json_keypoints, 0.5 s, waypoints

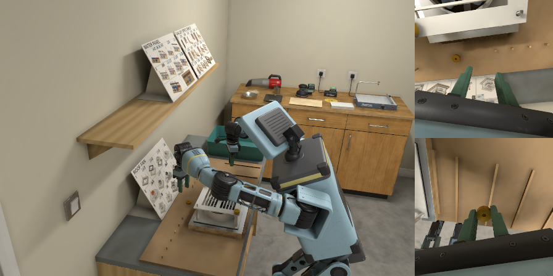R 423 -282 179, 0 1 -100, 32 -95 -1, 25. L 618 26 178, 0 1 -100, 39 92 1, 43. Base. Camera 222 1475 1141, 17 -89 -42, -98 -20 2
{"right": {"points": [422.7, -283.2, 299.4, 415.4, -261.0, 179.5, 429.7, -303.9, 179.2]}, "left": {"points": [617.7, 25.5, 298.4, 630.4, 55.3, 178.6, 605.7, -2.5, 178.1]}, "base": [0.0, 0.0, 0.000]}

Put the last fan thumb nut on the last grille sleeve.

{"right": {"points": [421.9, -283.9, 299.7, 418.7, -273.4, 179.7, 425.1, -292.7, 179.6]}, "left": {"points": [616.9, 25.5, 298.4, 629.0, 55.4, 178.7, 604.6, -2.5, 178.2]}, "base": [-1.9, 2.0, -0.165]}
